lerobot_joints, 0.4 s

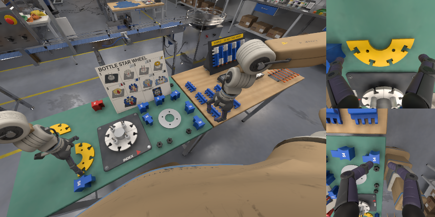R joints 107 59 -118 128 -74 -2 -31, 292 -350 152, 0 0 -100, -99 -15 0, 34, tips 0 -25 146, 0 25 146. L joints 87 49 -119 105 -60 -10 -24, 332 342 41, 0 0 -100, 98 21 0, 126, tips 0 93 133, 0 -93 134. Torso joints 583. Base. Head -17 54. Camera 86 -22 623, 55 -17 -81, -29 -96 0
{"right_j1.pos": 106.9, "right_j2.pos": 58.7, "right_j3.pos": -117.5, "right_j4.pos": 128.3, "right_j5.pos": -74.1, "right_j6.pos": -1.9, "right_j7.pos": -31.3, "right_grip.pos": 27, "right_thumb_x.pos": 0.0, "right_thumb_y.pos": -25.5, "right_thumb_z.pos": 145.9, "right_index_x.pos": 0.0, "right_index_y.pos": 24.7, "right_index_z.pos": 146.1, "left_j1.pos": 86.7, "left_j2.pos": 48.8, "left_j3.pos": -118.8, "left_j4.pos": 105.3, "left_j5.pos": -59.8, "left_j6.pos": -10.5, "left_j7.pos": -23.7, "left_grip.pos": 100, "left_thumb_x.pos": 0.0, "left_thumb_y.pos": 93.1, "left_thumb_z.pos": 133.2, "left_index_x.pos": 0.0, "left_index_y.pos": -92.6, "left_index_z.pos": 134.5, "t1.pos": 583.4, "forward.pos": 0.0, "left.pos": 0.0, "turn_left.pos": 0.0, "pan.pos": -17.1, "tilt.pos": 54.4}

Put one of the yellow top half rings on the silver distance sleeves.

{"right_j1.pos": 106.8, "right_j2.pos": 58.7, "right_j3.pos": -117.5, "right_j4.pos": 128.3, "right_j5.pos": -74.1, "right_j6.pos": -1.9, "right_j7.pos": -31.3, "right_grip.pos": 27, "right_thumb_x.pos": 0.0, "right_thumb_y.pos": -25.4, "right_thumb_z.pos": 145.9, "right_index_x.pos": 0.0, "right_index_y.pos": 24.5, "right_index_z.pos": 146.1, "left_j1.pos": 84.9, "left_j2.pos": 47.7, "left_j3.pos": -119.7, "left_j4.pos": 103.2, "left_j5.pos": -57.5, "left_j6.pos": -11.1, "left_j7.pos": -24.7, "left_grip.pos": 100, "left_thumb_x.pos": 0.0, "left_thumb_y.pos": 93.8, "left_thumb_z.pos": 133.6, "left_index_x.pos": 0.0, "left_index_y.pos": -92.9, "left_index_z.pos": 133.6, "t1.pos": 583.5, "forward.pos": 0.0, "left.pos": 0.1, "turn_left.pos": 0.0, "pan.pos": -17.0, "tilt.pos": 54.4}
